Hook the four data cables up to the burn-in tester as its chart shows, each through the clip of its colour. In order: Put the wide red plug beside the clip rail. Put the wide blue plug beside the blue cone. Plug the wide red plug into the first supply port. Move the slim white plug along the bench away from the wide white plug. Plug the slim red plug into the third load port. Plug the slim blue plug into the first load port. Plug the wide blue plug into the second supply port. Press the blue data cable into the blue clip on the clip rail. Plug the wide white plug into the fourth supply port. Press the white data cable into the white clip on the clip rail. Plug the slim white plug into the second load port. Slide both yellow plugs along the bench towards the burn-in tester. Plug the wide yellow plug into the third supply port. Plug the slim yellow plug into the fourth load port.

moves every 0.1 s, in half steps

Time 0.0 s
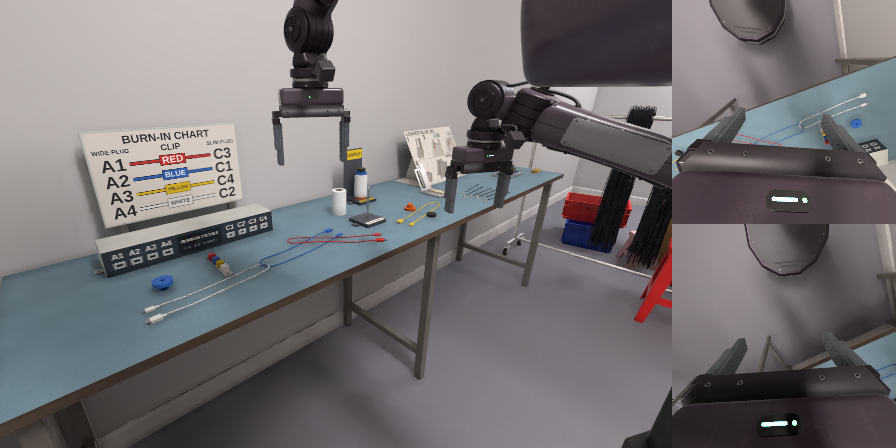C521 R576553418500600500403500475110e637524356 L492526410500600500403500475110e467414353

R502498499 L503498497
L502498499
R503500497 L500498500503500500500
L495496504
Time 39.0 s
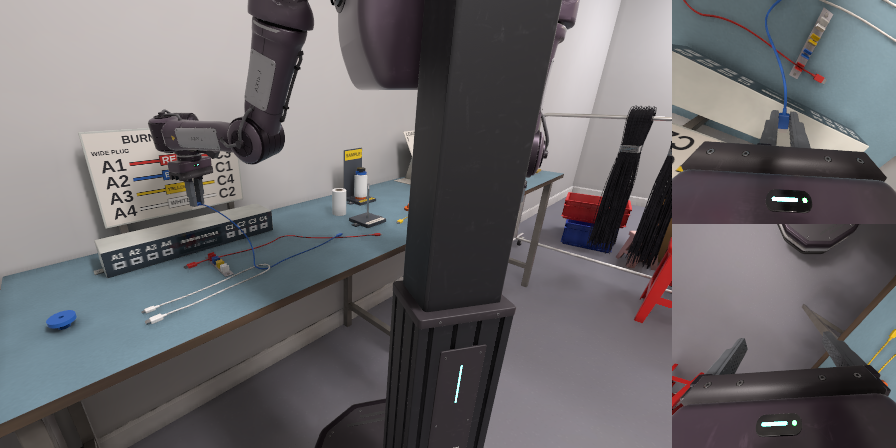C521 R631582502500600500403500523110e594524420 L401570477500600500459500409015e462516426

L460498402500448500500
L470500399500450500500
L479500397498452501500
L489502396498456501500
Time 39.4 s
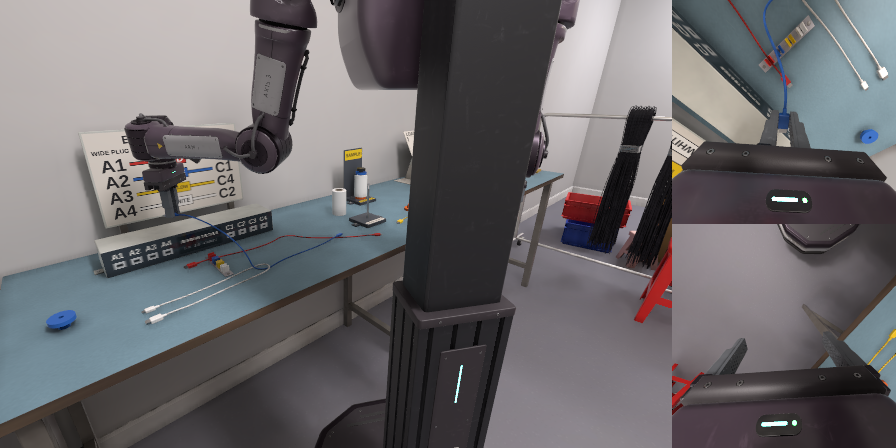C521 R631582502500600500403500523110e594524420 L394570454500600500496500400015e467519420

L495502394500456500500
L502504393500456500500
L507508394500458500500e527508483
L513510395499460498500e527508483
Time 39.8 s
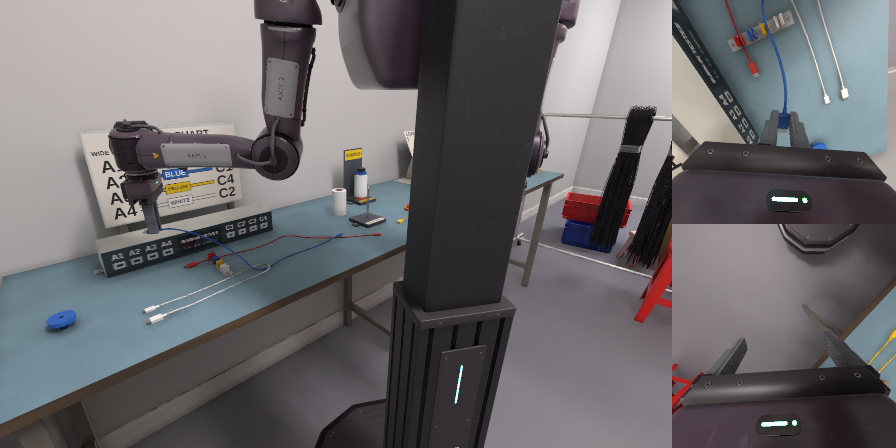C521 R631582502500600500403500523110e594524420 L395572431500600501529501404015e474521416

L520514397499460498500e529508479
L524518399498460501500e531506475
L524524399498464501500
L515536403500468500500
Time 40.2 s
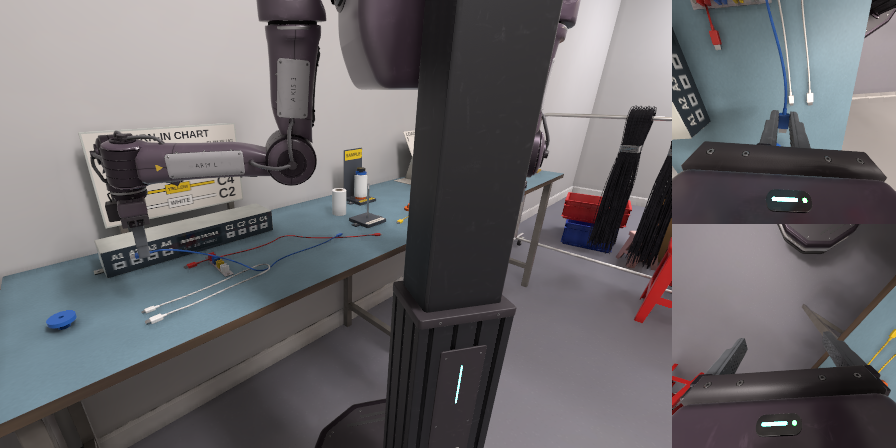C521 R631582502500600500403500523110e594523420 L399577409500600500555500416015e481523411

L500548410500472500500
L481562423500482500500
L467570437500490500500
L464570452
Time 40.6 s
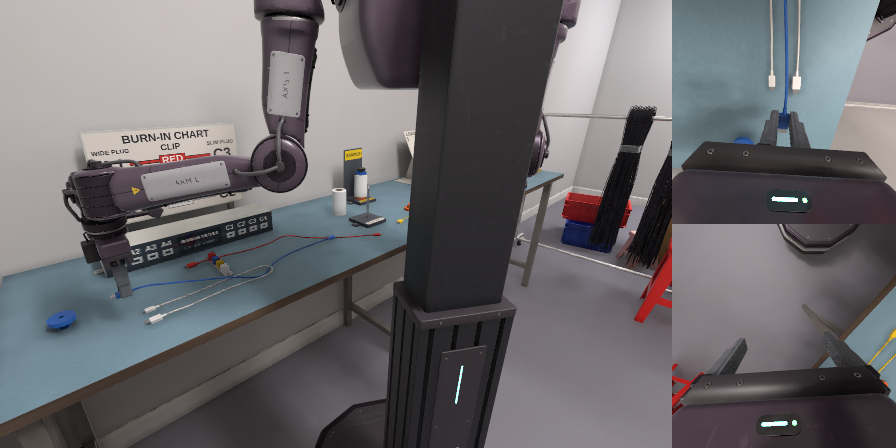C521 R631582502500600500403500523110e594523420 L394591393501600500565499424015e478523395

L467566465
L472558478500500503500
L480550488
L489538493
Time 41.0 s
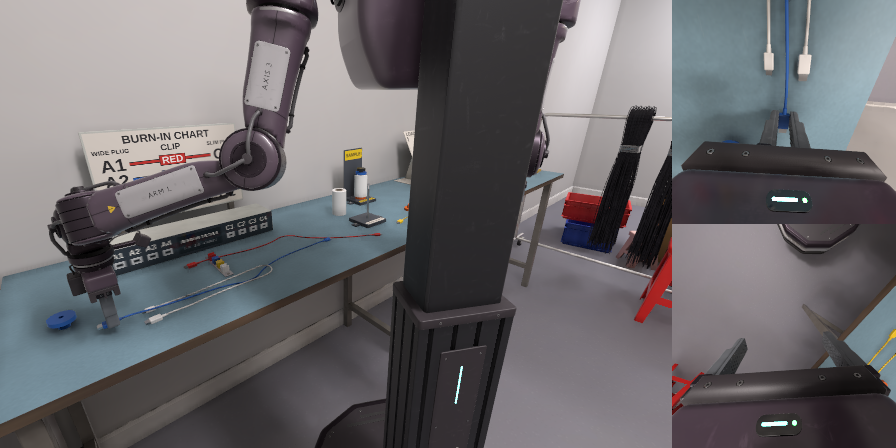C521 R631582502500600500403500523110e594523420 L389602389501600500565499424015e470520384

L496528498
L500514500
hold
L502498499
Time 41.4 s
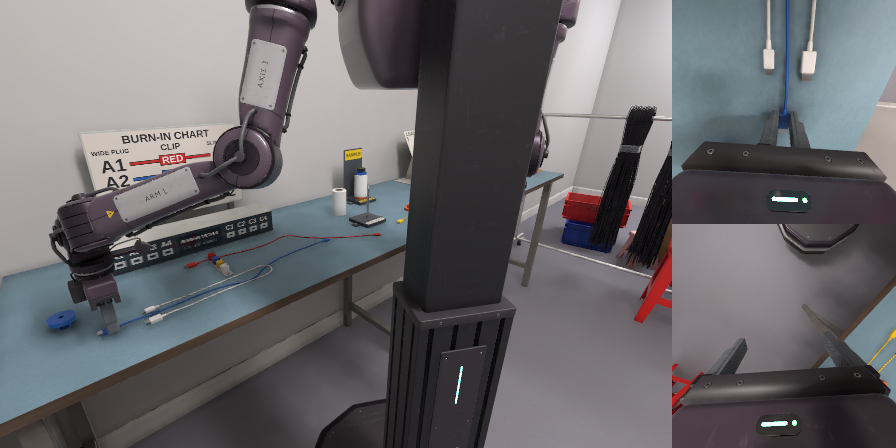C521 R631582502500600500403500523110e594523420 L388606389500600500565500424015e469519383

hold
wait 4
L504498502
hold
hold
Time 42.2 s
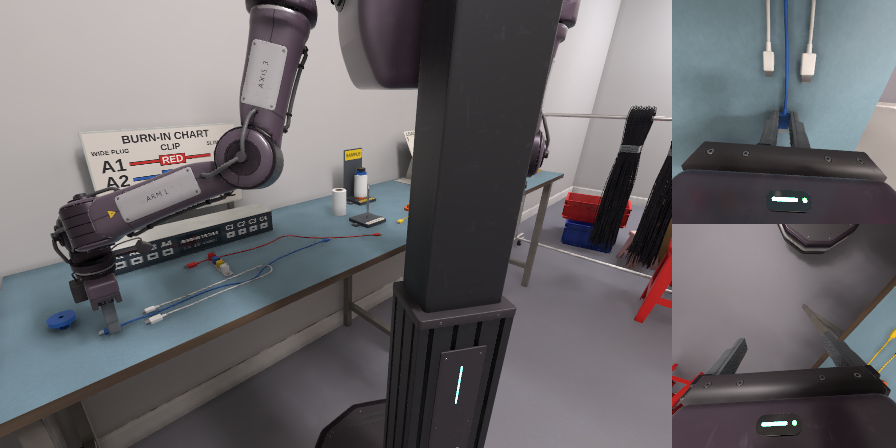C521 R631582502500600500403500523110e594523420 L389607389500600500565500424015e469519383

hold
L487496484
L472496471
L467498465
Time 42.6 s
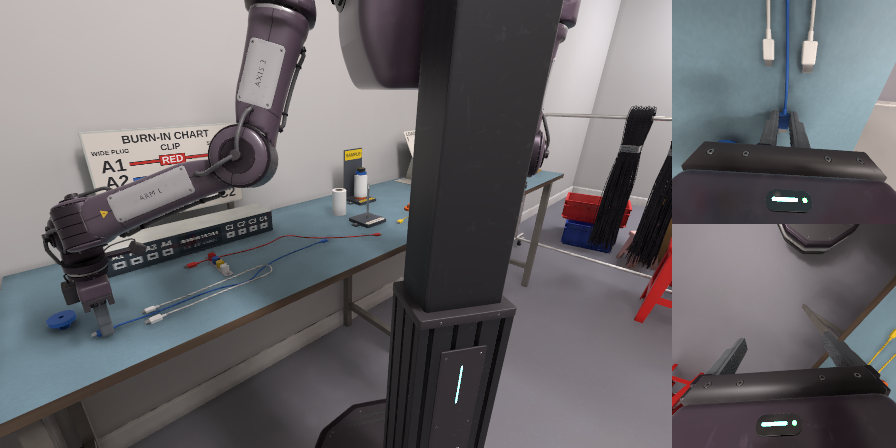C521 R631582502500600500403500523110e594523420 L386606386500600500565500424015e466518383

L469500468
L476498473
L484498480
L491500489
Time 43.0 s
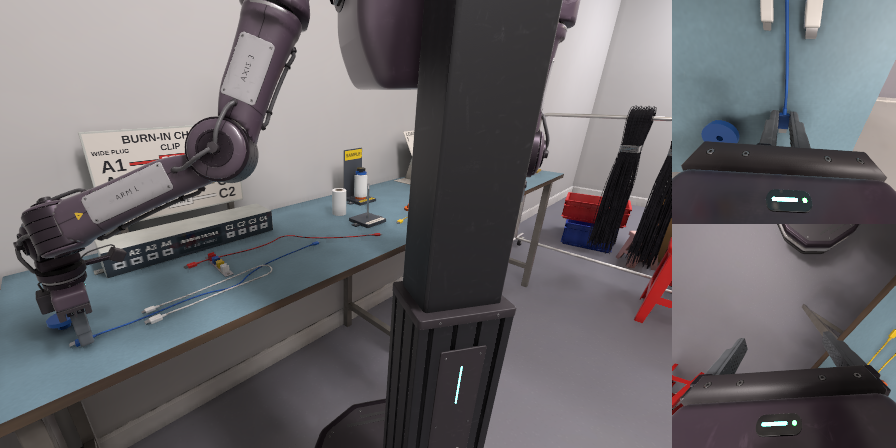C521 R631582502500600500403500523110e594523420 L380607380500600500565500424015e459516381

hold
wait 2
L502498499500500500514
hold
hold
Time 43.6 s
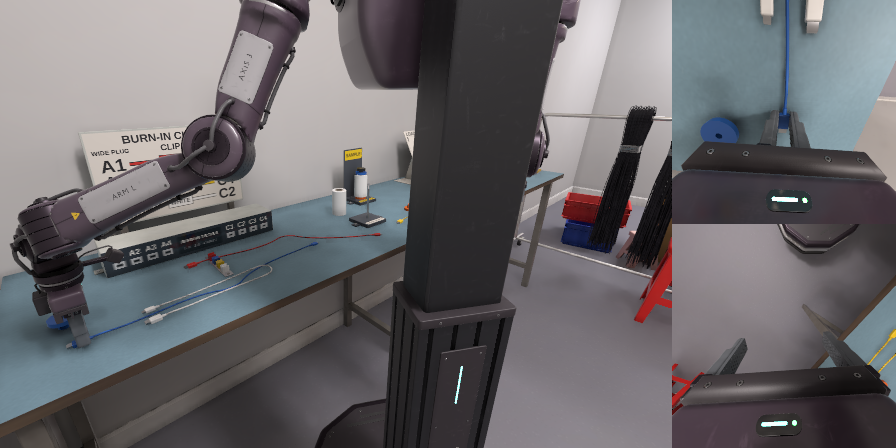C521 R631582502500600500403500523110e594523420 L379607380500600500565500424015e458515381

hold
hold
hold
L502494499
L503474500
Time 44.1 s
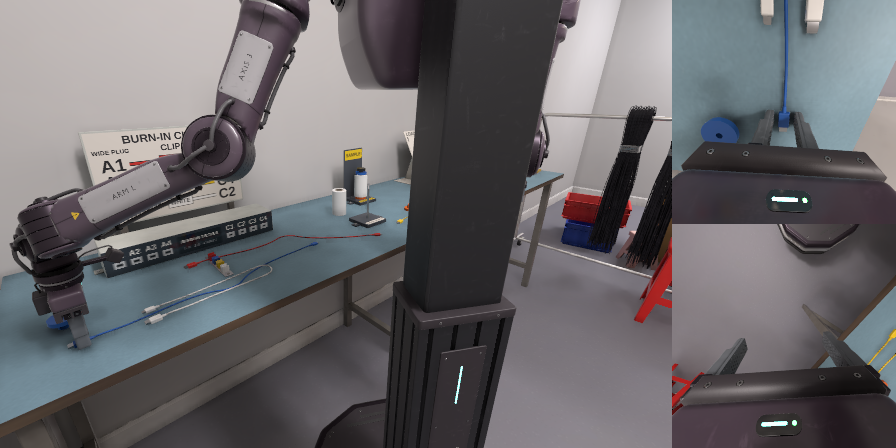C521 R631582502500600500403500523110e594523420 L379607380500600500565500424029e458515381

L504454505e514506502
L511448530e523512515
L522454559e531520532
L530472586e534522539
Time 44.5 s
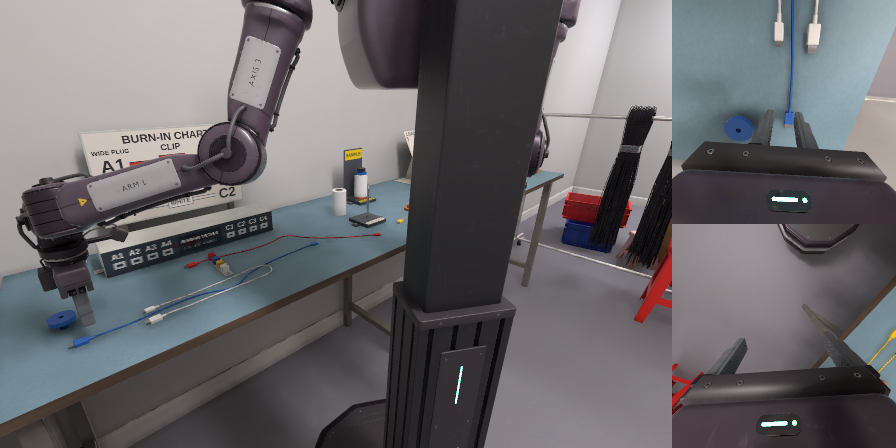C521 R631582502500600500403500523110e594524420 L381596387500600500565500424029e464518385

L532488600e531518539
L533496605503500500500e529512536
L533498605
L533498602
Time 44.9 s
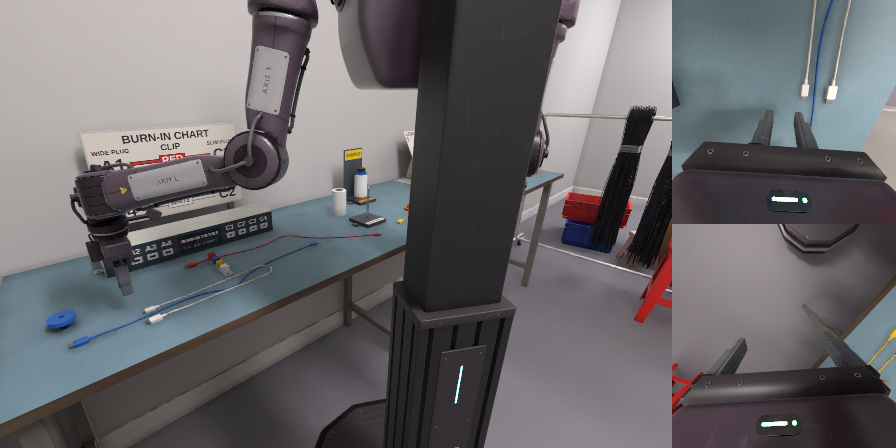C521 R631582502500600500403500523110e594523420 L388595410499600500565501424029e470521392

L533496602
L533496605
L533498605
L532498600
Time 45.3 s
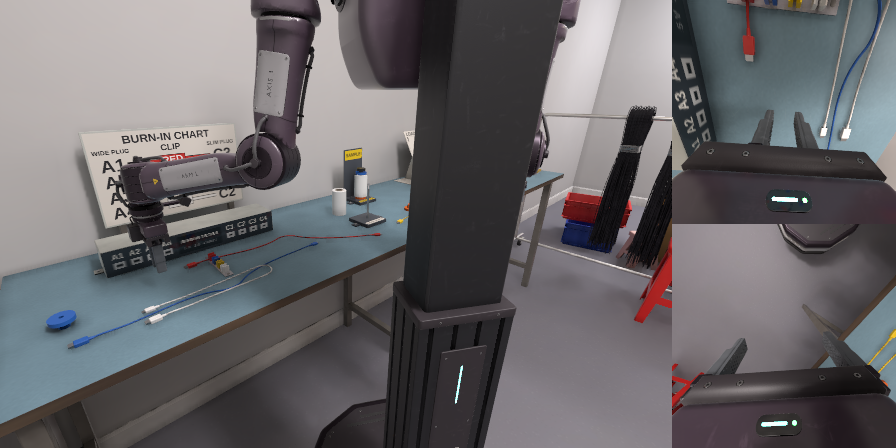C521 R631582502500600500403500523110e594523420 L395594433500600500565501424029e473522398

L530498591
L525496580
L520496566
L517496553500498500500
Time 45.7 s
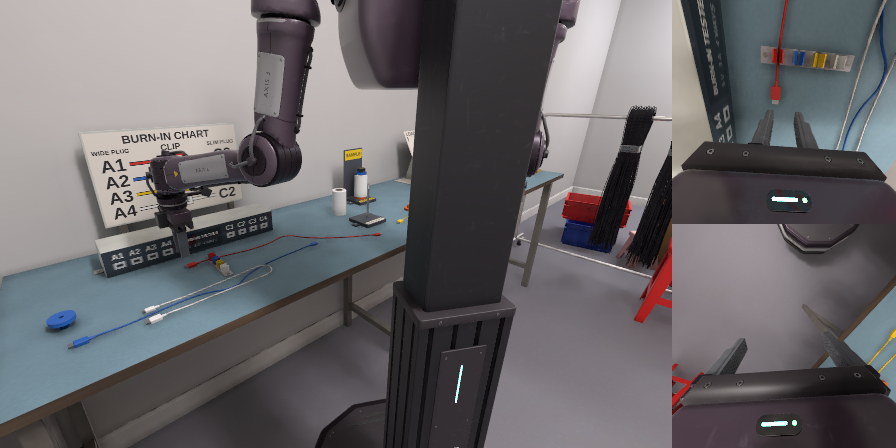C521 R631582502500600500403500523110e594523420 L400594451500600500565500424029e473522402

L514498540
L508500519
L504498505
hold
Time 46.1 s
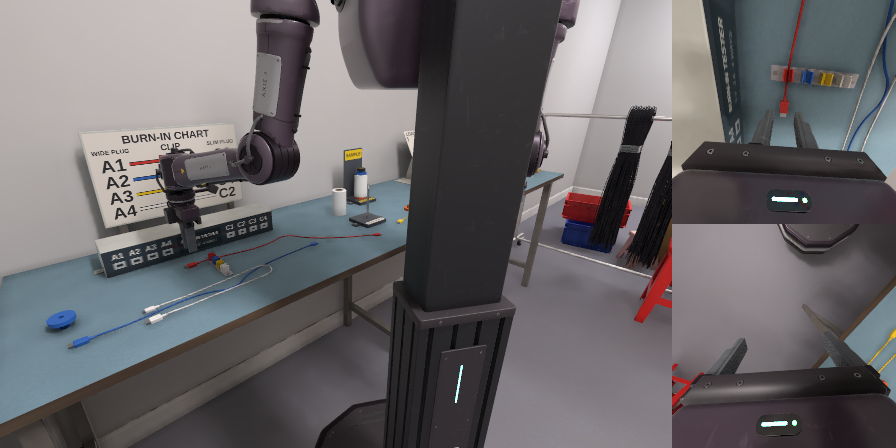C521 R631582502500600500403500523110e594523420 L402594457500600500566500425029e472522404

L502498499
hold
hold
L500520497500502500500
L500540497e477496493
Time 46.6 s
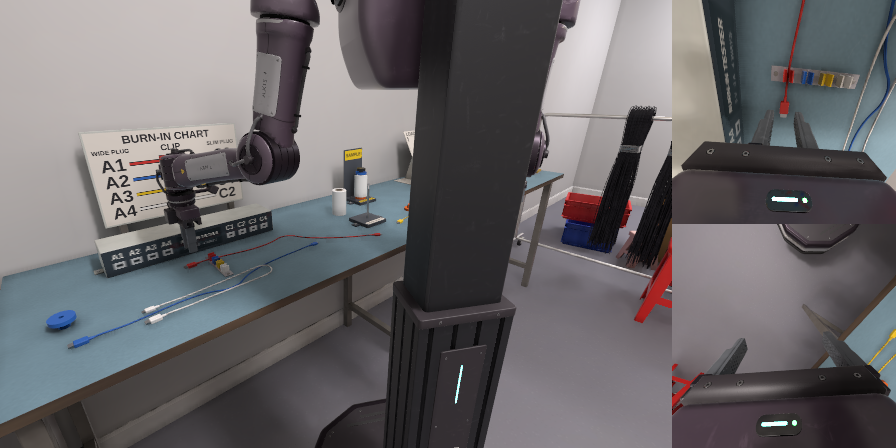C521 R631582502500600500403500523110e594523420 L402596457500600500565500424029e471522404

L500546497500502500500
L500540497
L502532499
L502522499
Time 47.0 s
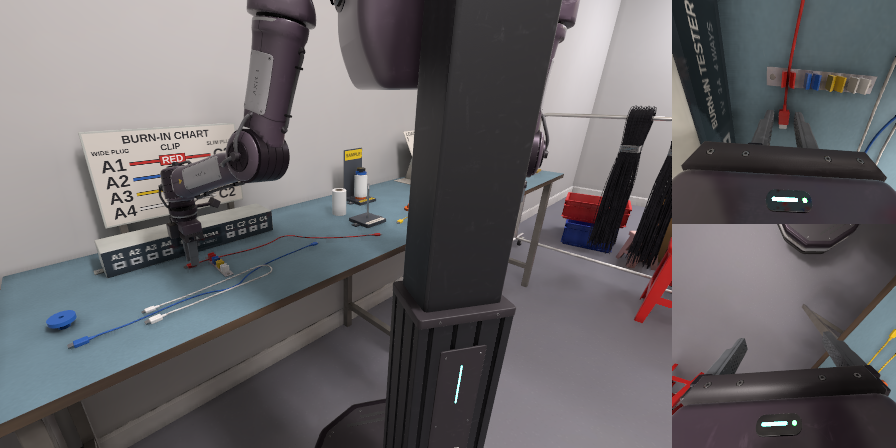C521 R631582502500600500403500523110e594524420 L402605457500600500565500424029e467521403

L502510499
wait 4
L500498497500500500471
hold
L502498499
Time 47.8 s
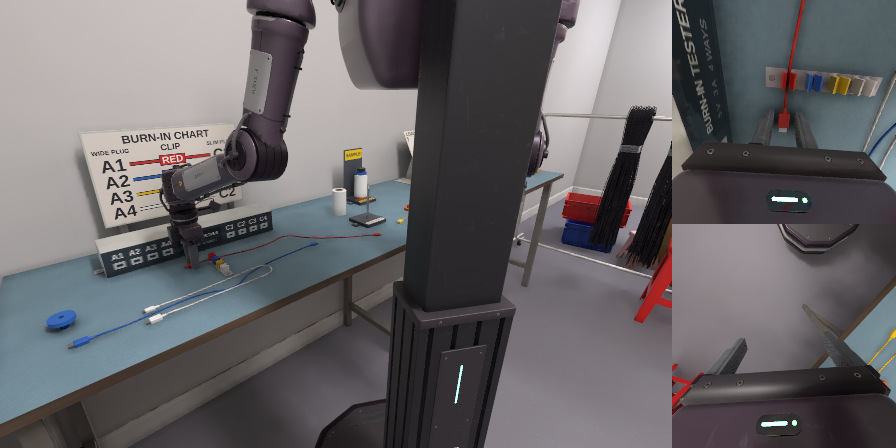C521 R631582502500600500403500523110e594524420 L402607457500600500565500424029e466521403

hold
hold
hold
hold
hold
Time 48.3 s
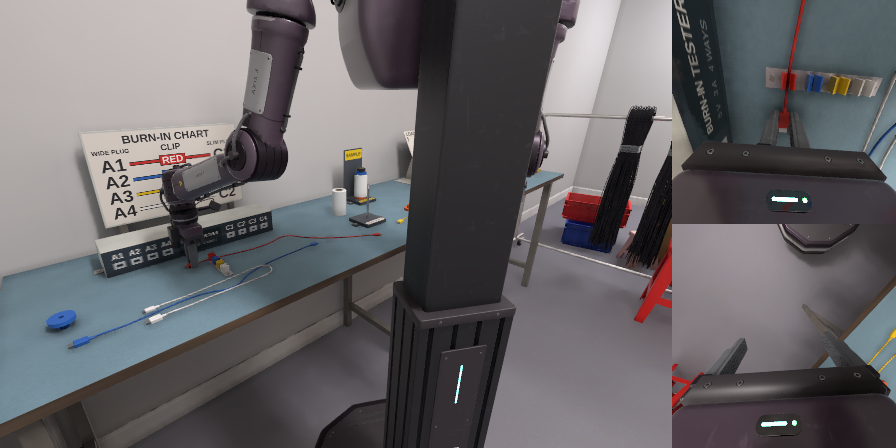C521 R631582502500600500403500523110e594524420 L402607457500600500565500424015e467521403

L492496491
L478494479
L461492464500502500500
L450494453500508500500
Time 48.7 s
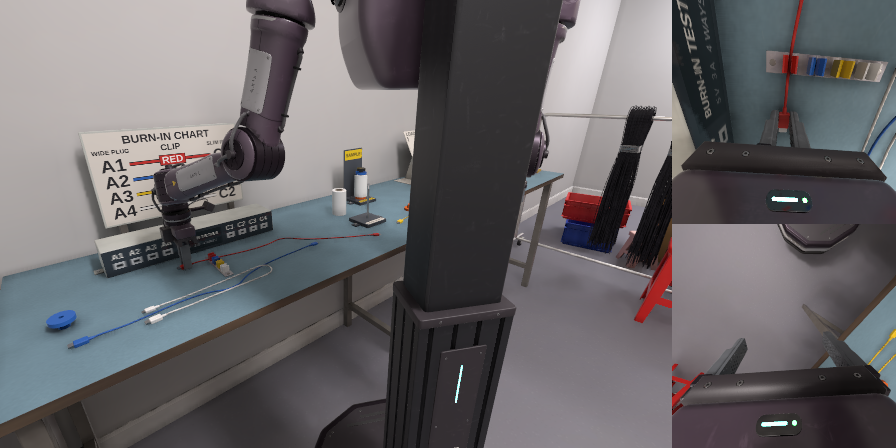C521 R631582502500600500403500523110e594524420 L397606453500600500564500423015e464521403

L443496445500512500500
L442494444500516500500
L442492447500528500500
L446490449500546500500
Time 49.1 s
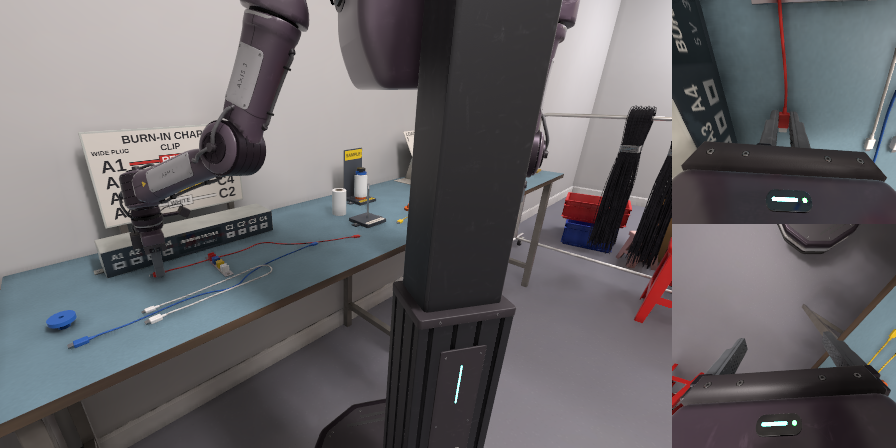C521 R631582502500600500403500523110e594524420 L384605441500600500552500415015e455517401

L454490452500558500500e441468481
L462488459500562500500
L468488469500564500500
L474488480500566500500
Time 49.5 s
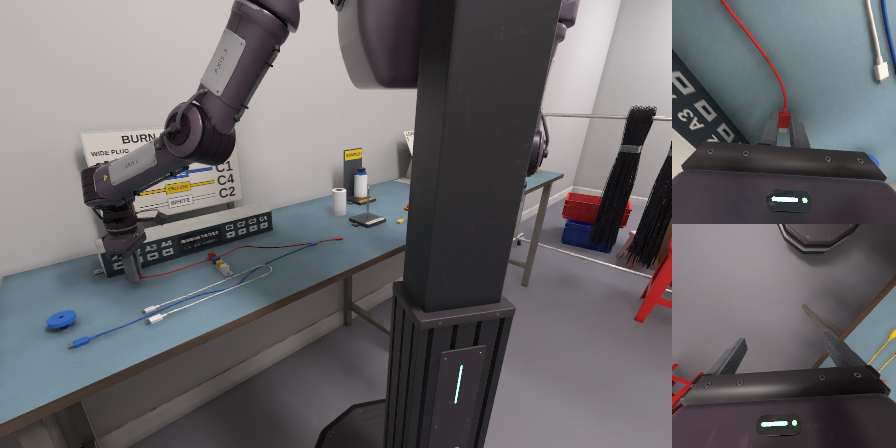C521 R631582502500600500403500523110e594523420 L376603433500600500515500401015e444510397

L477488493500566500500
L481490505500564500500
L483490511500562500500
L483490514500562500500
